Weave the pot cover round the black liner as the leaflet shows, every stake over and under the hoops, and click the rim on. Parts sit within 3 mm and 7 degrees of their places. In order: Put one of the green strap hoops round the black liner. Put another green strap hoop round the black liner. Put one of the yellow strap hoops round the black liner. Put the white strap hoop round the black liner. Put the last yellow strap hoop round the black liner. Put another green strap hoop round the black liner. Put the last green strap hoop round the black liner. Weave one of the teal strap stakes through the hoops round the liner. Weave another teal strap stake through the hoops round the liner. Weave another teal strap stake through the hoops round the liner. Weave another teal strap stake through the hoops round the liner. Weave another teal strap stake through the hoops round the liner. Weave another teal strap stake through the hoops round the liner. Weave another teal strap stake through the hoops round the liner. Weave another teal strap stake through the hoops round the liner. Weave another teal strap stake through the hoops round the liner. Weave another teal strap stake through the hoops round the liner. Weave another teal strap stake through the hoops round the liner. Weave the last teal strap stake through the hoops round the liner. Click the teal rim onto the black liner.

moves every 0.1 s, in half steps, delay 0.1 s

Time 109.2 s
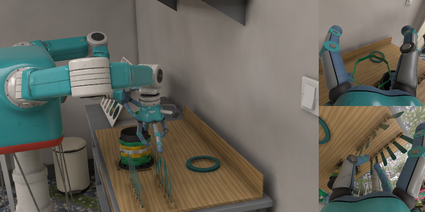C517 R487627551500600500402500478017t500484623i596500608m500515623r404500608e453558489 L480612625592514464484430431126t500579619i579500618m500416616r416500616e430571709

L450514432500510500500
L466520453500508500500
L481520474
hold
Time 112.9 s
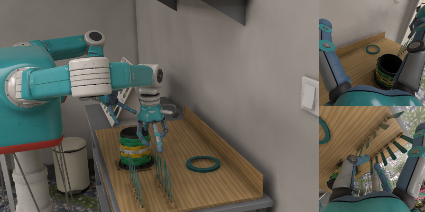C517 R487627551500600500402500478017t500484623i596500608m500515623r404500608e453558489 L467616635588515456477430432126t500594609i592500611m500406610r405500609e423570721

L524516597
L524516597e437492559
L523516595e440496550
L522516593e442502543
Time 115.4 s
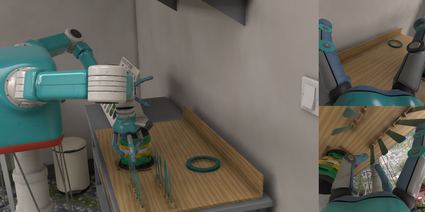C517 R467641565500600500402500478025t500481623i596500608m500519623r404500608e462565496 L480625682588514455477430432126t500594609i592500611m500406610r405500609e395570746

R500498500
hold
Rt500505500m500496500
Rt500506500m500495500
hold
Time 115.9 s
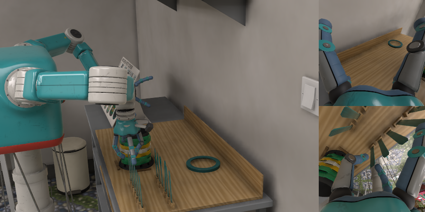C517 R467642565500600500402500478022t500482624i596500608m500518623r404500608e462566496 L480625682588514455477430432126t500594609i592500611m500406610r405500609e395570746

Rt500506500m500495500
Rt500506500m500495500
Rt500506500m500495500
Rt500506500m500494500
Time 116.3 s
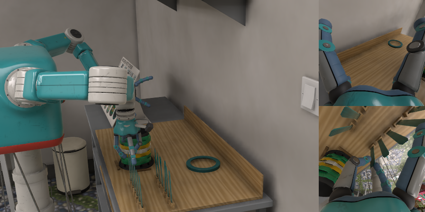C517 R467642565500600500402500478009t500490624i596500608m500512623r404500608e462566496 L480625682588514455477430432126t500594609i592500611m500406610r405500609e395570746

Rt500506500m500494500
Rt500505500m500494500
Rm500494499
Rt500504497i499500501m500494496r501500501
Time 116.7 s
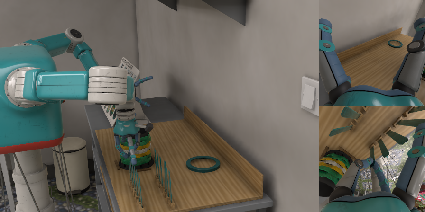C517 R467642565500600500402500478000t500495624i596500608m500508624r404500608e462566496 L480625682588514455477430432126t500594609i592500611m500406610r405500609e395570746

Rt500506495i497500503m500491493r505500504
R497494500i495500504m500492494
R497476500t500508496i495500504m500490495r505500504
R498454501i495500504r505500504
R503436510t500507497i495500504r505500504
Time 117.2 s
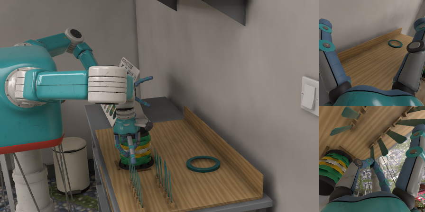C517 R467640565500600500402500478000t500496623i592500611m500507623r408500612e462565496 L480625682588514455477430432126t500594609i592500611m500406610r405500609e395570746

R506422525500502500500i495500504r506500504
R511418542498506501500i494500504r506500504
R515420554498506501500i494500504r506500504e526466548
R517422560500506500500i494500503r506500503e526464555
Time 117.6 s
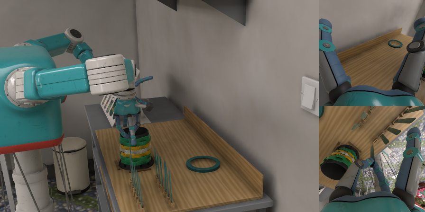C517 R468625570500600500402500480000t500496623i587500616m500507624r414500616e463558499 L480625682588514455477430432126t500594609i592500611m500406610r405500609e395570746

R518424561500508500500i495500503r504500502
R519434566500508500500
R522448573500506500500i497500502r502500501
R523468582500506500500
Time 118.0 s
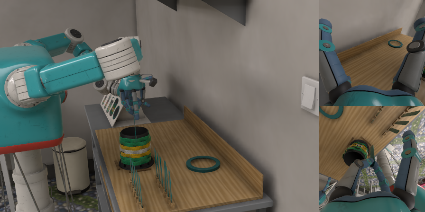C517 R474608586500600500401500486000t500496623i581500619m500507624r420500619e471551517 L480625682588514455477430432126t500594609i592500611m500406610r405500609e395570746

R525484588500506500500
R524492587500506500500
R523496578502506499500
R514508549502504499500
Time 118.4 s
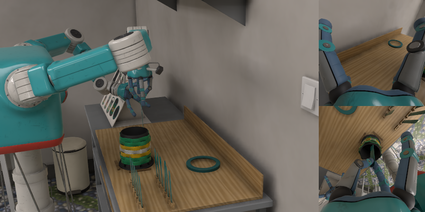C517 R480605605499600499400499490000t500496623i579500620m500507624r421500620e476551535 L480625682588514455477430432126t500594609i592500611m500406610r405500609e395570746

R507516522
R500510507
R498502501
hold
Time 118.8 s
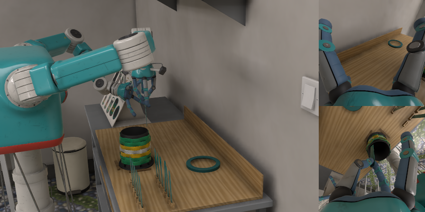C517 R482607610500600500400500492000t500496623i579500621m500507624r421500620e477552538 L480625682588514455477430432126t500594609i592500611m500406610r405500609e395570746

hold
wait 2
R504504499500502500500
R512510499501502502500
R513512501502502503500
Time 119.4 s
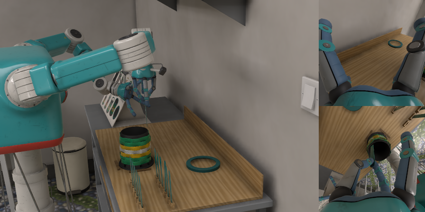C517 R482608610500600500400500492000t500496623i579500621m500507624r421500620e477553538 L480625682588514455477430432126t500594609i592500611m500406610r405500609e395570746

R510510500
R506514501
R500520500498500501500
R499524498500500503500
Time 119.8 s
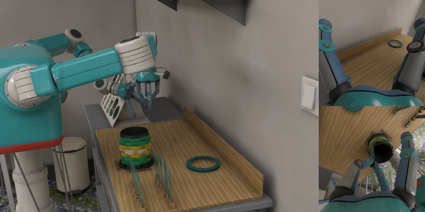C517 R485611611498600501400498493000t500496623i579500621m500507624r421500620e478555538 L480625682588514455477430432126t500594609i592500611m500406610r405500609e395570746

R500528500501500504500
R497530500500500500500
R497530500499500496500
R498528501500500500500
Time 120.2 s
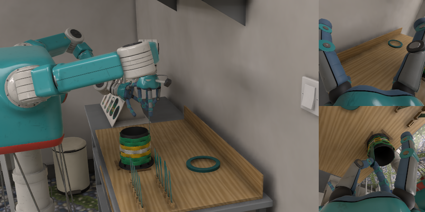C517 R485618610496600500400496493000t500496623i579500621m500507624r421500620e479559539 L480625682588514455477430432126t500594609i592500611m500406610r405500609e395570746

R499530498501500504500
R499530498500500500500
R498530501501500494500
R497530500502500499500
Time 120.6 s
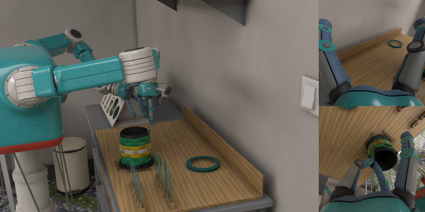C517 R485625610496600500400496493000t500496623i579500621m500507624r421500620e480562539 L480625682588514455477430432126t500594609i592500611m500406610r405500609e395570746

R499530498501500504500
R500528500500500500500e502512506
R498526501501502494500e501504504
R497518500
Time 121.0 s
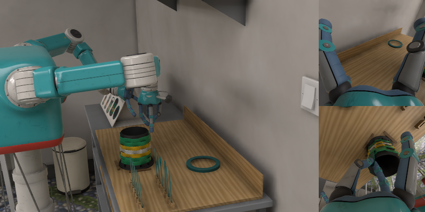C517 R485633611496600501400496493000t500496623i579500621m500507624r421500620e480566539 L480625682588514455477430432126t500594609i592500611m500406610r405500609e395570746

R498512497
hold
hold
R498496501
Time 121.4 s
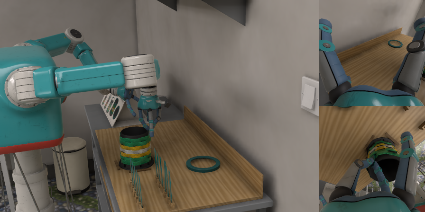C517 R485636610498600501400498494000t500496623i579500621m500507624r421500620e480567539 L480625682588514455477430432126t500594609i592500611m500406610r405500609e395570746

hold
hold
Rt500505498m500492496
Rt500502499m500497499
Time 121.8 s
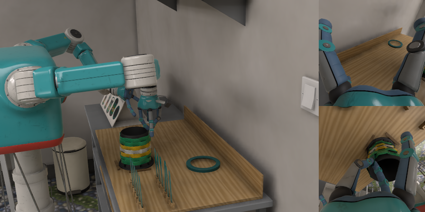C517 R485636611498600501400498494000t500496623i579500621m500507624r421500620e480567539 L480625682588514455477430432126t500594609i592500611m500406610r405500609e395570746

Rt500499500m500501500
Rt500498500m500502500
Rt500497499m500503499
Rt500496499m500504499
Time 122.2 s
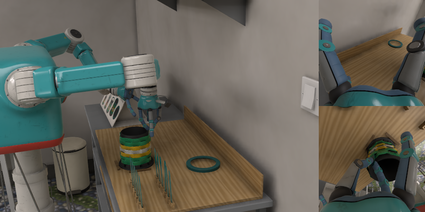C517 R485636611498600501400498494000t500495624i579500621m500508624r421500620e480567539 L480625682588514455477430432126t500594609i592500611m500406610r405500609e395570746

Rt500491500i508500495m500509500r492500495
Rt500492500i511500493m500506500r489500493
Ri511500493r489500493
Ri510500493m500503501r491500494
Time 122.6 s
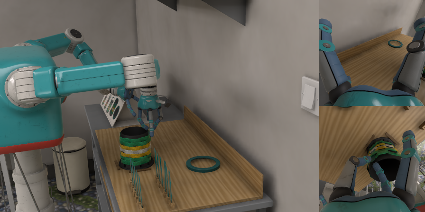C517 R485636611498600501400498494014t500486623i586500616m500514623r414500616e480567539 L480625682588514455477430432126t500594609i592500611m500406610r405500609e395570746

Ri508500494m500501500r493500495
Ri506500495r494500495
hold
hold
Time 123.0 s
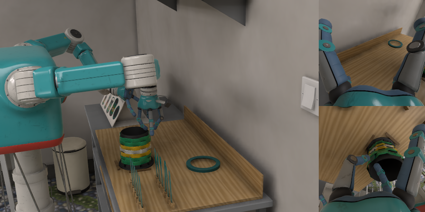C517 R485636611498600501400498494017t500485623i594500610m500515623r406500611e480567539 L480625682588514455477430432126t500594609i592500611m500406610r405500609e395570746

R499476498
R498458491498498501500
R501464464500494500500
R505484432499492498500
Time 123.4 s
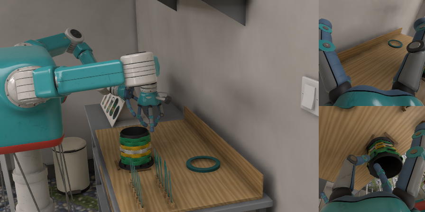C517 R485631610498600501400498493017t500485623i596500609m500515623r404500609e480564539 L480625682588514455477430432126t500594609i592500611m500406610r405500609e395570746

R508498410499490498500
R509504401499490498500
R510506398499490498500
R508508400499488498500
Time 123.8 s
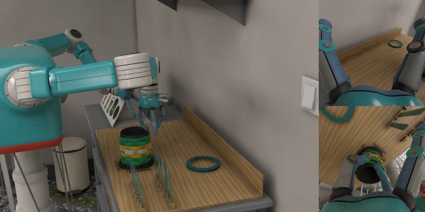C517 R487631589499600500401499485017t500485623i596500609m500515623r404500608e474563516 L480625682588514455477430432126t500594609i592500611m500406610r405500609e395570746

R508510412499490498500
R505512429500492500500
R502522456500494500500
R503532480
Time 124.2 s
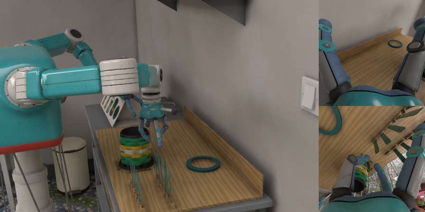C517 R488633573500600500402500479017t500485623i596500609m500515623r404500608e468563505 L480625682588514455477430432126t500594609i592500611m500406610r405500609e395570746

R501538494e503510500
R499534498
R498518501
hold
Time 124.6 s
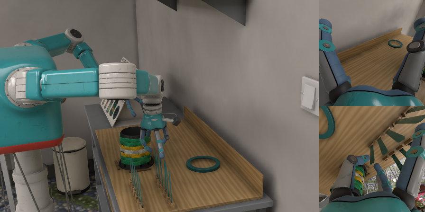C517 R488641570500600500403500477017t500485623i596500609m500515623r404500608e468565504 L480625682588514455477430432126t500594609i592500611m500406610r405500609e395570746

hold
hold
R500498497t500505500m500495500
hold
R499496496t500505500m500495500
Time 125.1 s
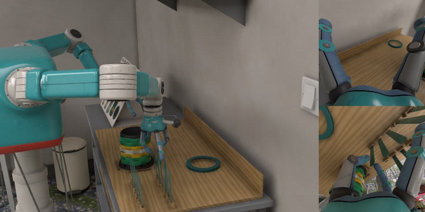C517 R489642570500600500403500478014t500487623i596500609m500514623r404500608e468566504 L480625682588514455477430432126t500594609i592500611m500406610r405500609e395570746

Rt500505500m500495500
Rt500505500m500495500
Rt500505500m500495500
Rt500505500m500494500
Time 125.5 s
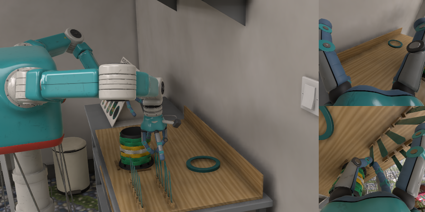C517 R489642569500600500403500478001t500494623i596500609m500508624r404500608e468566504 L480625682588514455477430432126t500594609i592500611m500406610r405500609e395570746

R498494501t500502499m500497498
R498476501t500505497i497500502m500492495r502500502
R496452501t500506496i495500504m500491494r504500503
R489432508500502500500i495500504m500491495r505500504
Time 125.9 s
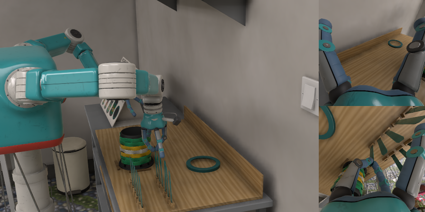C517 R489638570500600500403500478000t500495623i594500610m500506623r405500609e468565504 L480625682588514455477430432126t500594609i592500611m500406610r405500609e395570746

R478420521500504500500t500506497i495500504r505500504
R465416536500504500500i495500504r505500504
R456416545500506500500i494500504r505500504
R451418548500508500500i494500504r506500504
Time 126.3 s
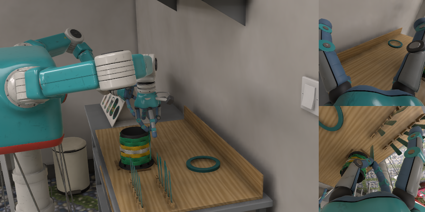C517 R483621576500600500402500480000t500495623i589500614m500506623r410500614e467558505 L480625682588514455477430432126t500594609i592500611m500406610r405500609e395570746

R451424551500508500500i494500504r506500504
R447440556500506500500i494500503r506500503e514462552
R442456563498506501500i495500503r505500503
R435476570498508501500i496500502r505500503
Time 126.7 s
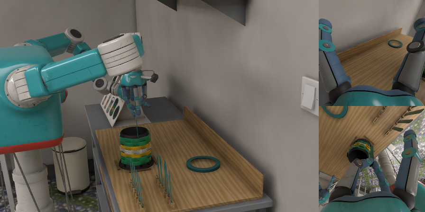C517 R472607588501600500401501486000t500496623i582500619m500506623r417500618e470550514 L480625682588514455477430432126t500594609i592500611m500406610r405500609e395570746

R432490573501508502500
R433494571503506500500
R439498562500506500500
R458508541
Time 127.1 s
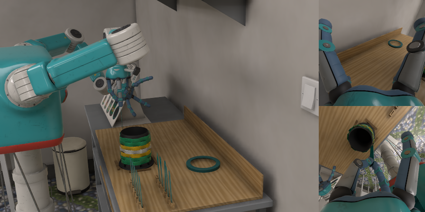C517 R458605604500600500400500491000t500496623i579500620m500506623r421500620e474546532 L480625682588514455477430432126t500594609i592500611m500406610r405500609e395570746

R480516520
R492512506
R498502501503500500500
hold
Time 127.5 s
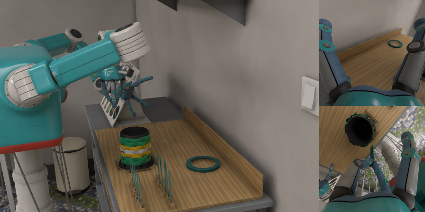C517 R455607609500600500400500493000t500496623i579500620m500506623r421500620e475546540 L480625682588514455477430432126t500594609i592500611m500406610r405500609e395570746

hold
R508506497501502502500
R514514495
R512518496500502503500
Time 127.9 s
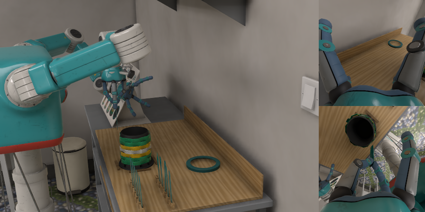C517 R456609608499600501400499493000t500496623i579500620m500506623r421500620e476547539 L480625682588514455477430432126t500594609i592500611m500406610r405500609e395570746

R503520498
R497526500500500497500
R497528500501500494500
R497530500500500500500e504510505
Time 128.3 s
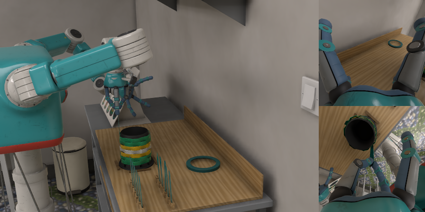C517 R457614608500600501400500494000t500496623i579500620m500506623r421500620e477550539 L480625682588514455477430432126t500594609i592500611m500406610r405500609e395570746

R500530500501500504500
R500530500500500500500
R497530500501500494500
R497530500502500499500
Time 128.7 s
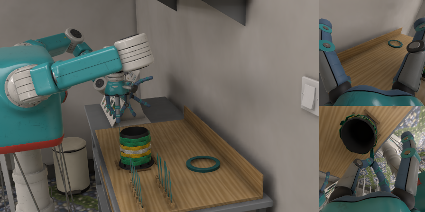C517 R457622608499600500400500494000t500496623i579500620m500506623r421500620e478553540 L480625682588514455477430432126t500594609i592500611m500406610r405500609e395570746

R499530498501500504500
R500530500500500500500
R498530501499500496500
R497530500500500500500
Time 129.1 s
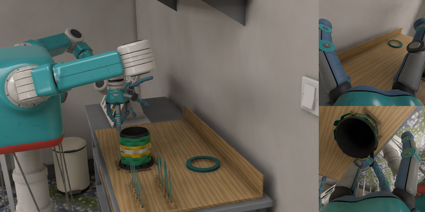C517 R457629608500600501400500494000t500496623i579500620m500506623r421500620e479557541 L480625682588514455477430432126t500594609i592500611m500406610r405500609e395570746

R499528498501500504500
R502522499
R500516500
hold
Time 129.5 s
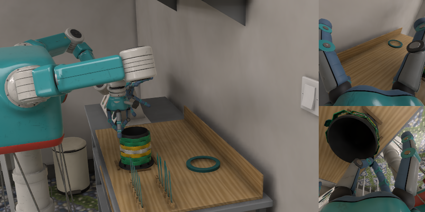C517 R457635608498600501400498494000t500496623i579500620m500506623r421500620e480562541 L480625682588514455477430432126t500594609i592500611m500406610r405500609e395570746

hold
hold
R497498500t500504497m500494497
Rt500501499m500498499
Rt500499500m500501500
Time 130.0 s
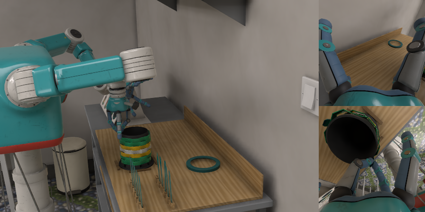C517 R457635608498600501400498494000t500496623i579500620m500506623r421500620e480562541 L480625682588514455477430432126t500594609i592500611m500406610r405500609e395570746

Rt500498500m500502500
Rt500496500m500503500
Rt500495500m500504499
Rt500490500i508500495m500508500r492500495
